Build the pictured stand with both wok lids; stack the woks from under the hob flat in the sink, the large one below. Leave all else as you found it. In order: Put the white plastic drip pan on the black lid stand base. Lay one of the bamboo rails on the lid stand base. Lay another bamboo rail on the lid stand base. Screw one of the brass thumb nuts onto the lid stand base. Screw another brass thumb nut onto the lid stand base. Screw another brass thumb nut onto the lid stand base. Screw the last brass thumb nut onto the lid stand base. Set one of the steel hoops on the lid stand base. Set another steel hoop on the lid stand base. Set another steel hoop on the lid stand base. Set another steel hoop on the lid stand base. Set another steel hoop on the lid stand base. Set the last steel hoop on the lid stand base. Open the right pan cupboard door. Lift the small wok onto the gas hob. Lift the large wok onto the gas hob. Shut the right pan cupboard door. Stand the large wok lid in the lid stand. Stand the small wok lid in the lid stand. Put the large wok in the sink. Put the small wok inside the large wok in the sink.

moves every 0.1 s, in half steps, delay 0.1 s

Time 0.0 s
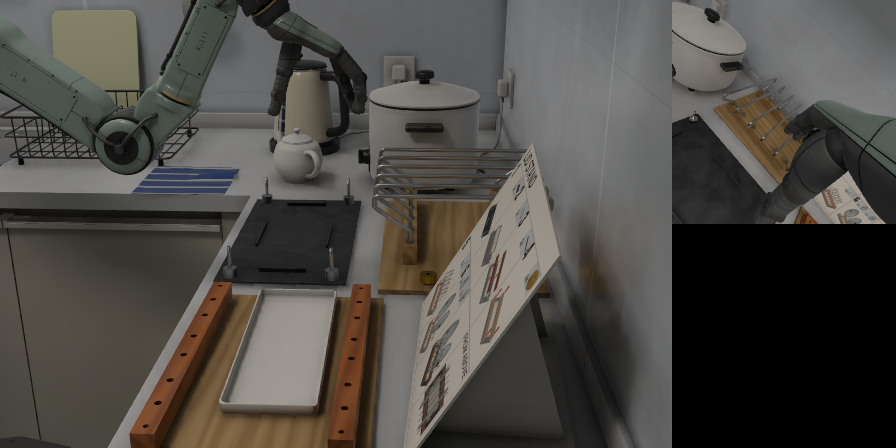C521 R490582607500600500598500520115t519487648i527625649m505626650r484626645e412595600

hold
Rt500498500i500503499m500501500
Rt500490496i500512494m500507496r500503498
Rt499481490i500522487m500515491r500512493
Rt502475483i500525480m500525482r500523485
Rt501479484i500519483m500523481r500524482
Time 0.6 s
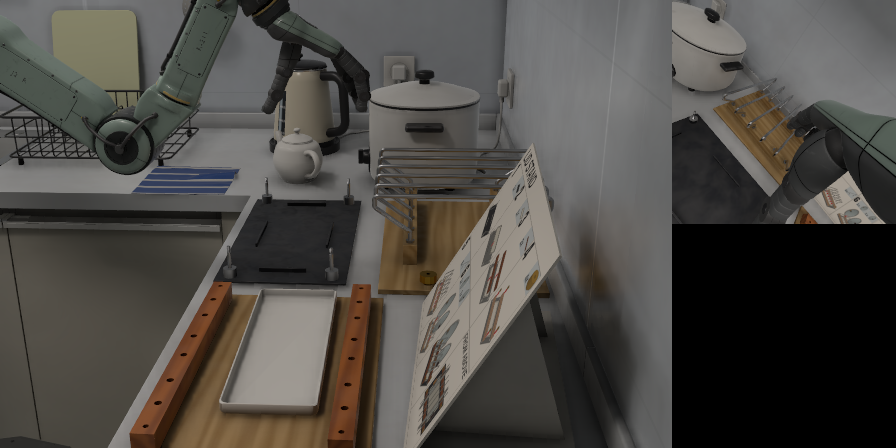C521 R490582607500600500598500520115t519473641i527640642m505636644r484634641e412595600

Rt501487488r500514488
Rt497495494i500505495r500507493
Rt499498497r500505495
Rt500500499i500498500m500500501r500501499
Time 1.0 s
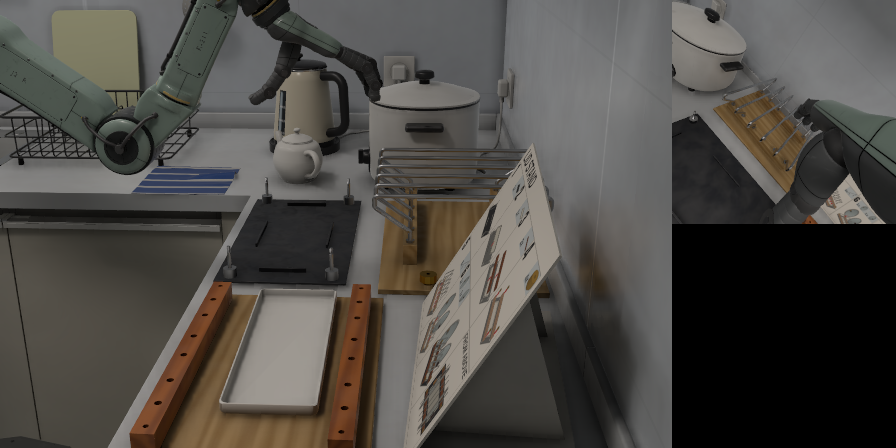C521 R490582607500600500598500520115t519457627i527655627m505655627r484653626e412595600

R498508484t501504502i500493506m500496504r500494505
R496522456501502502500t500507507i500490509m500492507r500490509
R494536429501506502500t500510510i500489511m500490509r500488510
R494544412501506502500t500512509i500488509m500489509r500489509
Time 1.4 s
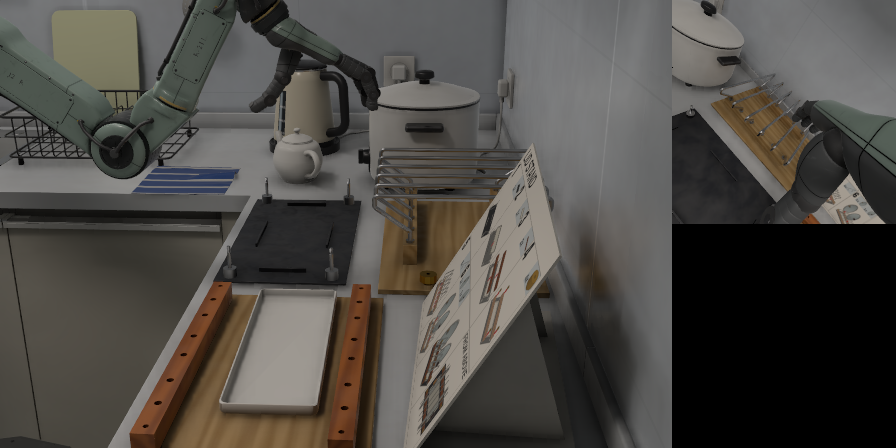C521 R489585601500600500598500519115t519461631i527648634m505650632r484647631e410596597

R492548407501506502500t500512508i500488509m500489509r500489508
R492548407501506502500i500488507m500489508r500489508
R492546407500508500500t500505503i500492505m500489507r500495503
R490548407498508501500t500503501i500495503m500495503r500495503
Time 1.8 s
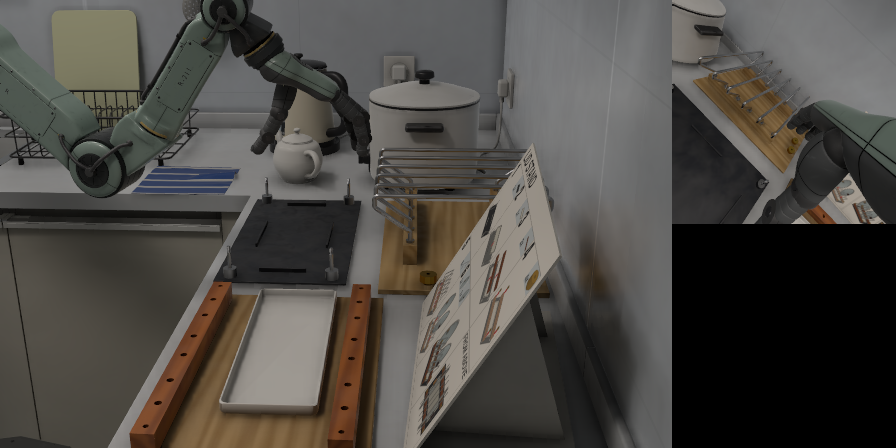C521 R488595580498600501599502514115t519475641i527633645m505636644r484634641e405601587

R490548407498506501500t500502501i500497502m500495503r500496502
R491546409500506500500t500504503m500497503
R491548409500508500500t500507504i500498501m500497502
R490548407500508500500t500506501i500494502m500497500
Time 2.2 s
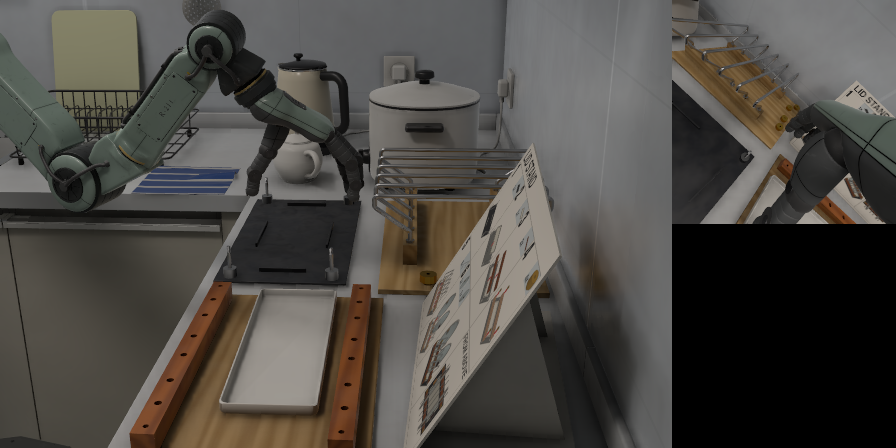C521 R486606560498600501600502509115t519479643i527629647m505630648r484629644e398604578

R488546408500508500500t500501500i500499500m500499500
R488546408499508498500t500501501i500501500
R488548408497508499500t500508503i500497501m500497501
R488548408497508499500t500519504i500490503m500494501
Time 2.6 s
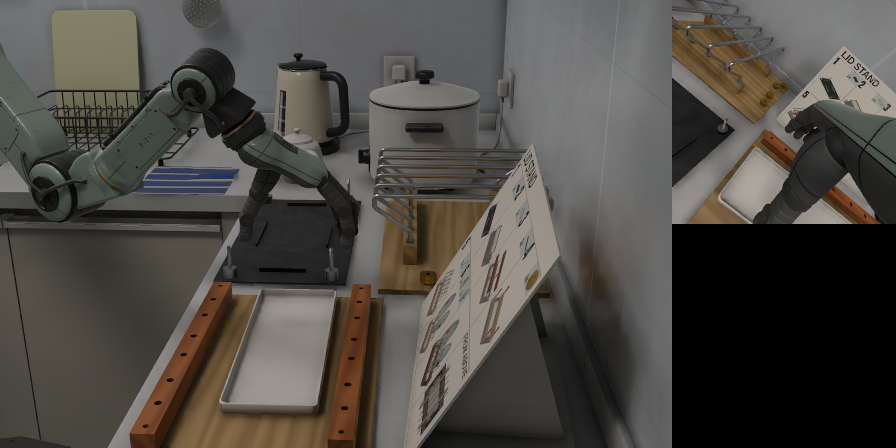C521 R484617539498600502600502503115t519483645i527628648m505629648r484629644e393605570

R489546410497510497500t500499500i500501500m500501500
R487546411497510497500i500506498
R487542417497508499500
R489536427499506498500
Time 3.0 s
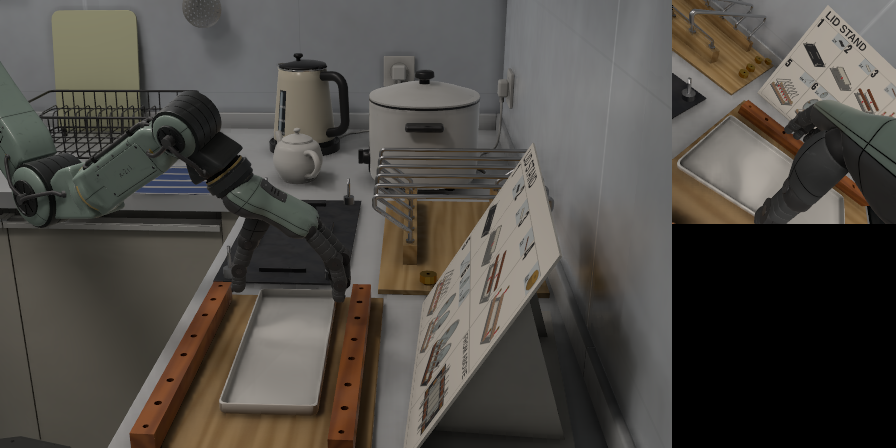C521 R481627519499600501600501496115t519486646i527627648m505628649r484629644e389605563

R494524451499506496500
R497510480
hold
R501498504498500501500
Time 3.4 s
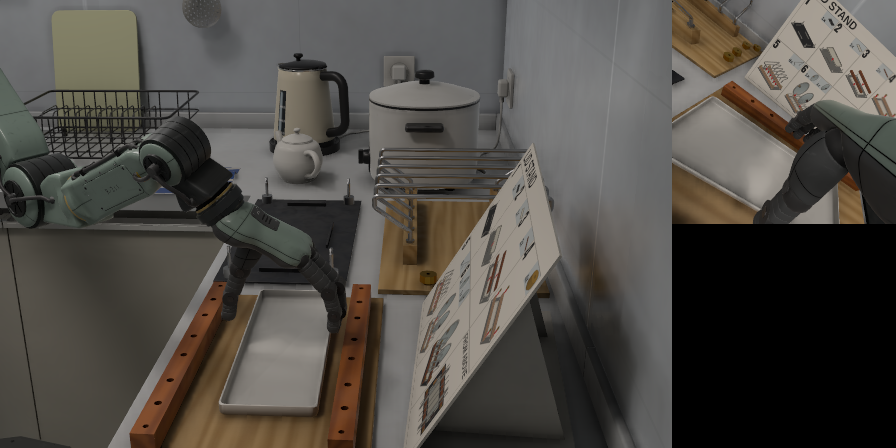C521 R480632510500600501600500493115t519484646i527629647m505629648r484629644e387603559

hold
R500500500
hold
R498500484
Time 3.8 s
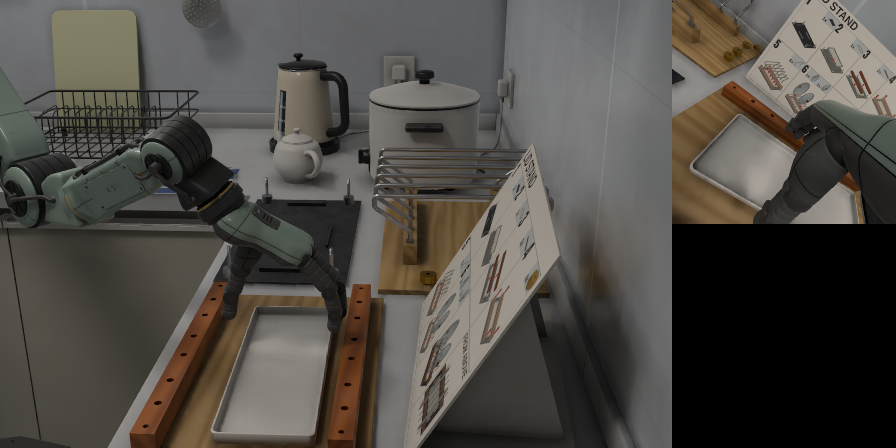C521 R480632510500600500600500493115t519484646i527629647m505629648r484629644e387603559

R497498454500498500500
R496498435
R495498431
R496500450
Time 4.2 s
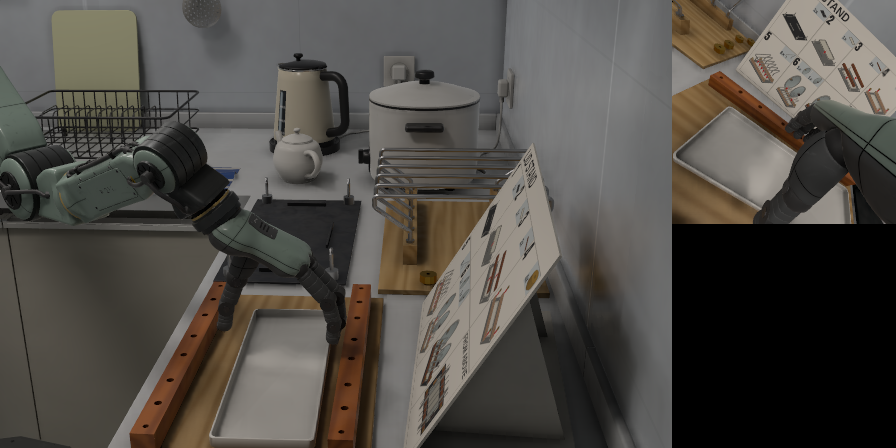C521 R479632500500600501600501494115t519484646i527629647m505629648r484629644e388599554

R499498481497498499500
hold
hold
R499502498500502500500m500499500
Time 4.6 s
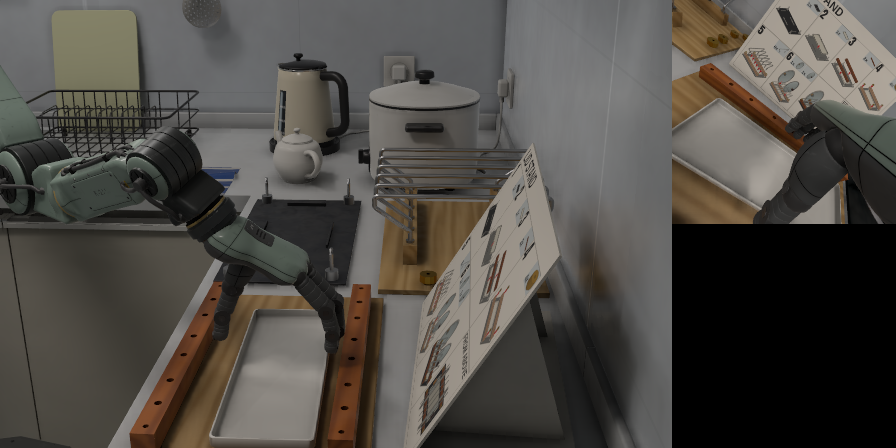C521 R479631496500600499600500495115t519484646i527629647m505629648r484629644e389595550

R499516492t500502501i500499500r500499501
R499530485500502500500t500506502i500497501m500498500
R500536489t500501501i500501500m500501500
R500534496t500505501i500498501m500499500
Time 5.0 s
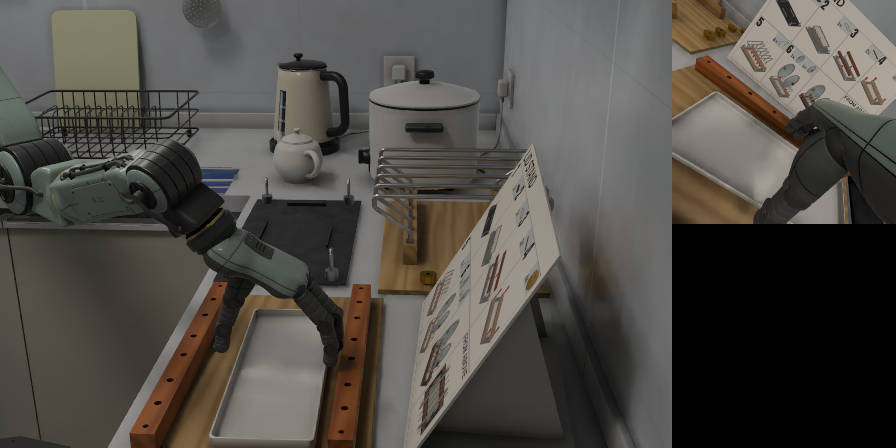C521 R479636493500600500600500493115t519487647i527627648m505628648r484628645e388595550

R500528500t500509502i500495502m500497501
R498520501t500501500i500499500m500501500
R499516503t500495499i500501500m500501501
Rt500493498m500501500
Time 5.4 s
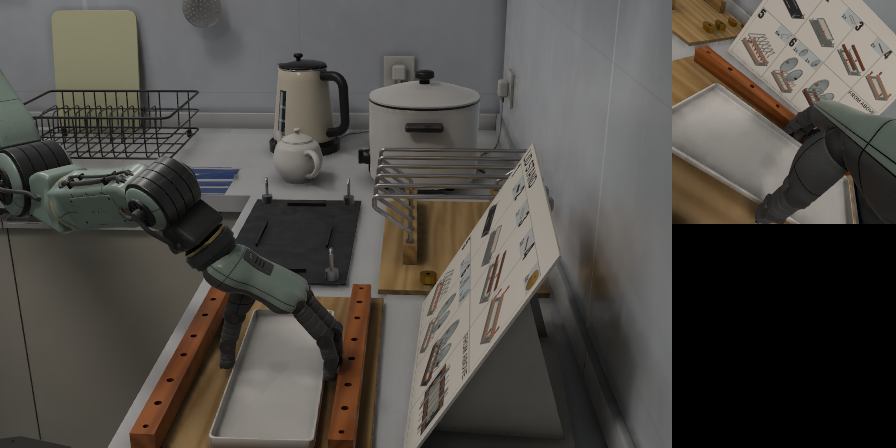C521 R479640493501600499600499493115t519490648i527627648m505627649r484628645e388596550

Rt500496499m500500501
Rt500499500
R500506500501500504500
R500504500
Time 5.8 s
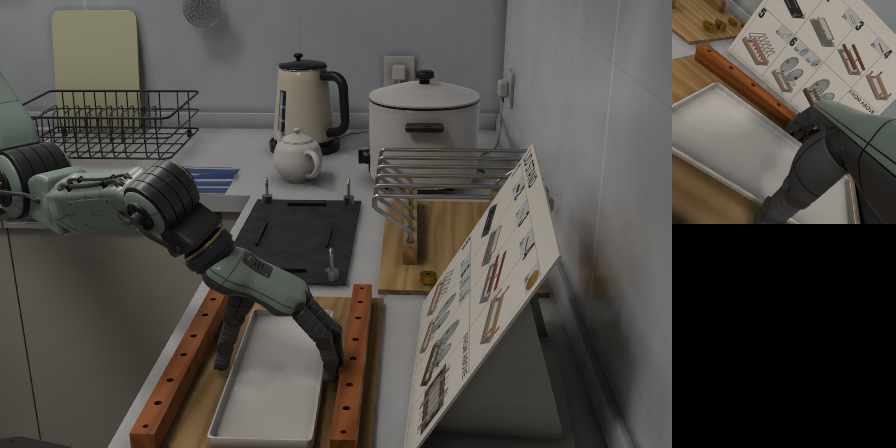C521 R479641493502600499600498493115t519485647i527627648m505628649r484628645e387597550

R501488502
R501468502
R502452499
R500454500
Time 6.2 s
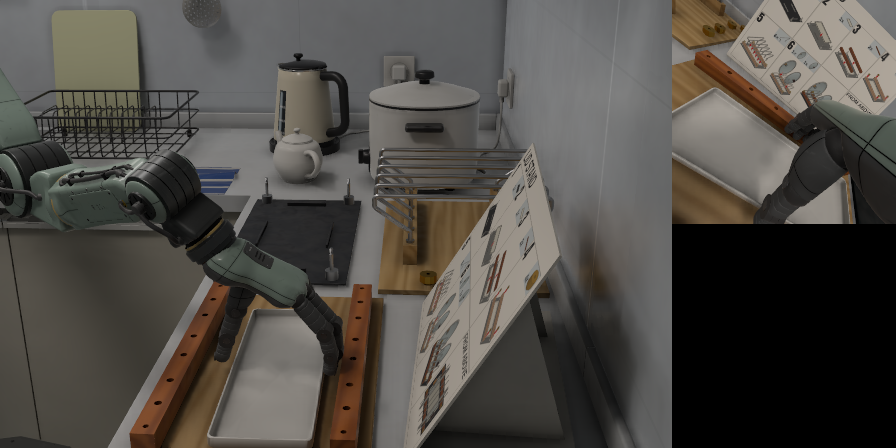C521 R479636493501600500600499493115t519485647i527627648m505628650r484628645e388596550

R498474501
R500492500
hold
hold
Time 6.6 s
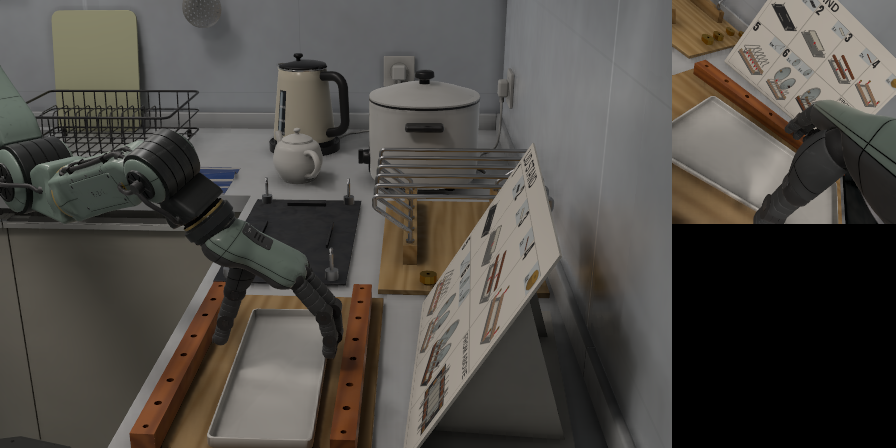C521 R479632493500600500600500493115t519485647i527627648m505628650r484628645e389594549

R501522502t500499499m500501499r500501499
R501546502
R501548502
R500534500i500501500
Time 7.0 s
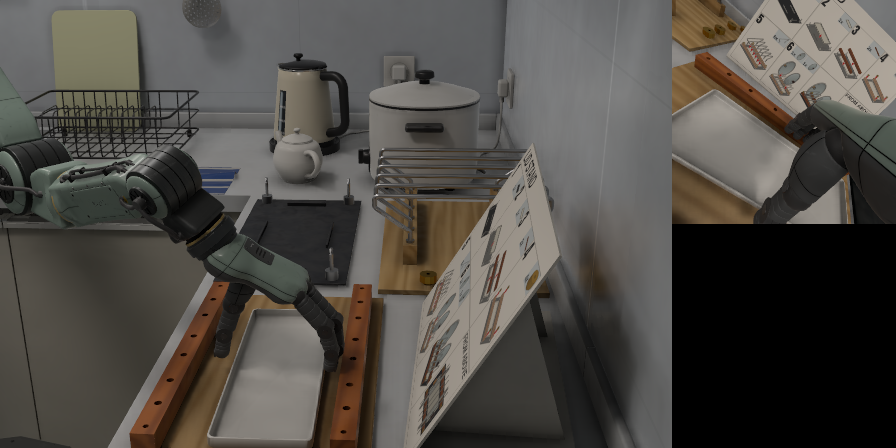C521 R479638493500600500600500493115t519485646i527627648m505628649r484629644e388595550

R498518501
R498508501
hold
hold
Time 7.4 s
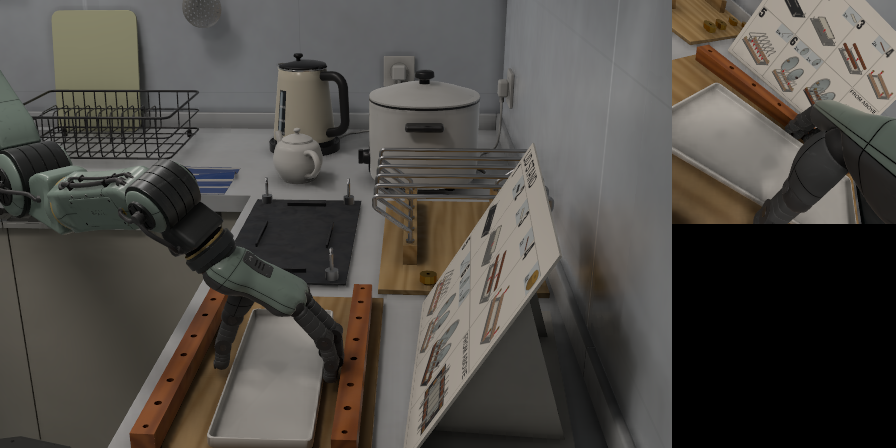C521 R479641493501600500600499493115t519485646i527627648m505628649r484629644e388596550

R500486500
R500466500
R502452499
R501456502
